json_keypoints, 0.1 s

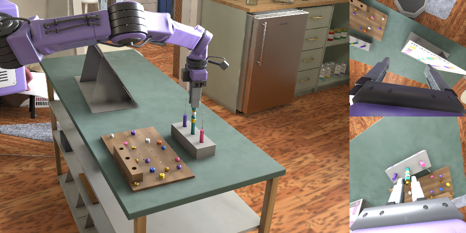R 631 -354 165, 0 0 -100, -49 -87 0, 22. L 562 43 402, 0 0 -100, 0 100 0, 94. Base. Camera -214 -1242 721, 58 68 -45, 77 -64 4
{"right": {"points": [631.4, -354.2, 284.9, 641.4, -336.1, 164.8, 620.8, -372.7, 164.9]}, "left": {"points": [561.7, 42.3, 522.3, 562.4, 99.8, 402.5, 561.9, -14.2, 402.1]}, "base": [0.0, 0.0, 0.000]}

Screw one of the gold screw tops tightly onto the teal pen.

{"right": {"points": [632.5, -356.3, 284.8, 629.0, -334.9, 165.0, 635.4, -376.4, 164.7]}, "left": {"points": [561.7, 42.4, 522.0, 562.2, 100.0, 402.2, 561.7, -14.0, 401.7]}, "base": [0.1, 0.2, 0.000]}
